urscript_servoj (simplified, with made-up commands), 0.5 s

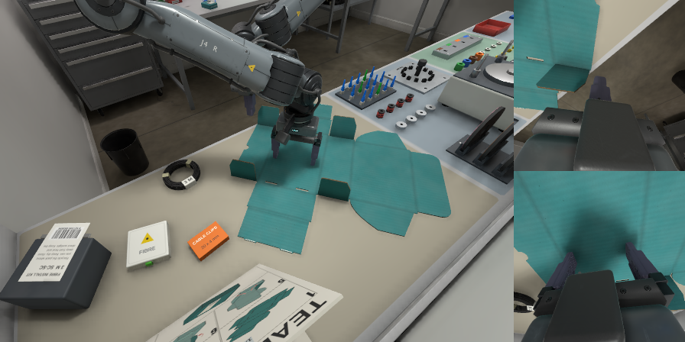R joints 15 14 -64 72 -42 -59 -28, 285 -40 23, 0 0 -100, 79 62 0, 94. L joints 9 12 -92 86 -30 -72 68, 65 -39 51, 0 1 -100, -79 -62 0, 0. Torso joints 685. Camera 634 -366 496, -57 33 -75, 55 83 -5
right: servoj([0.2682, 0.2454, -1.1167, 1.2488, -0.7272, -1.0345, -0.4850])
right: rq_move(1)
left: servoj([0.1606, 0.2105, -1.6004, 1.4992, -0.5180, -1.2534, 1.1881])
left: rq_move(255)
set_torso([0.685])

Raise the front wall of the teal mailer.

right: servoj([0.2833, 0.2294, -1.1587, 1.1796, -0.6621, -0.9793, -0.5199])
left: servoj([0.1582, 0.2441, -1.5578, 1.5333, -0.5504, -1.2565, 1.1778])
left: rq_move(253)
